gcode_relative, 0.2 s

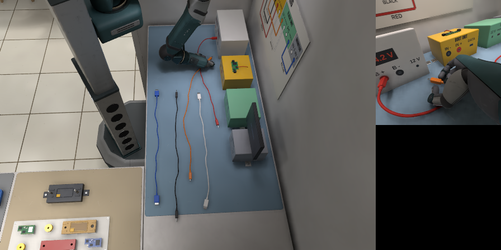R 430 -139 4, 76 24 -60, 30 -95 1, 13, tips 18 27 106, 17 67 107, 6 43 73. Base. Camera -171 -873 1076, 26 39 -88, 85 -53 1

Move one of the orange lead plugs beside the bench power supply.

G91 G1 X-26.8 Y-10.7 Z21.5 A-6.7 B6.0 C1.4 S13.6
M100 (middle) 0.0 0.3 3.3
